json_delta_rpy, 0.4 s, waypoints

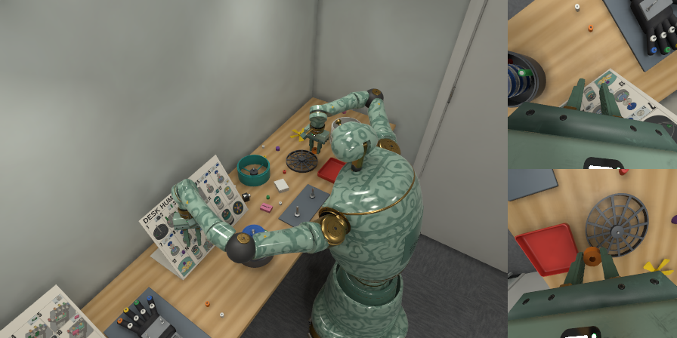R 446 -245 109, 1 0 -100, 100 0 1, 29. L 519 501 165, -23 26 -94, 74 67 1, 28. Base. Camera -163 928 1251, 47 -55 -69, -79 -61 -6

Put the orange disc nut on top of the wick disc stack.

{"right": {"position": {"x": -0.4, "y": 1.2, "z": 0.7}, "rotation": {"roll": -0.1, "pitch": 0.0, "yaw": 0.0}, "grip": 0.17}, "left": {"position": {"x": -0.4, "y": 1.3, "z": -0.4}, "rotation": {"roll": -0.1, "pitch": 0.0, "yaw": 0.0}}, "base": {"forward": 1.8, "left": 98.9, "turn_left": -0.1}}
